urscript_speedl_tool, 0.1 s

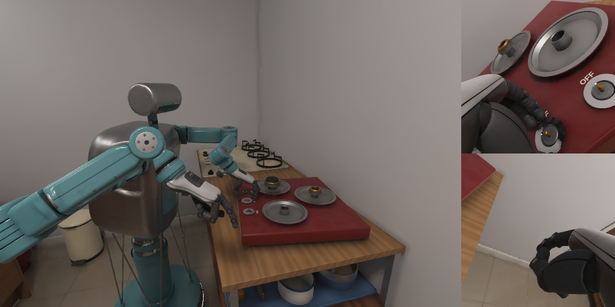R -70 297 421, 0 100 0, 97 0 -23, 0, tips 32 78 95, 29 110 121, 5 40 64. L 45 453 828, 0 100 0, -100 0 -4, 47, tips 15 -15 124, 21 -77 125, 4 -76 125. Base. Camera 529, -1 29 96, 100 5 0

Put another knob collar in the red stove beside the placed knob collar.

speedl(in_tool([0.000, 0.000, 0.000, 0.00, 0.00, 0.00]), a=5) # right
rq_move(255) # right
set_thumb([0.000, 0.000, 0.000]) # right
set_index([0.000, 0.000, 0.000]) # right
set_middle([0.000, 0.000, 0.000]) # right
speedl(in_tool([-0.153, -0.007, -0.085, 0.00, 0.00, -0.21]), a=5) # left
rq_move(64) # left
set_thumb([0.000, 0.021, 0.000]) # left
set_index([0.000, -0.030, 0.000]) # left
set_middle([0.000, -0.031, 0.001]) # left
set_base([0.000, 0.000, 0.00])
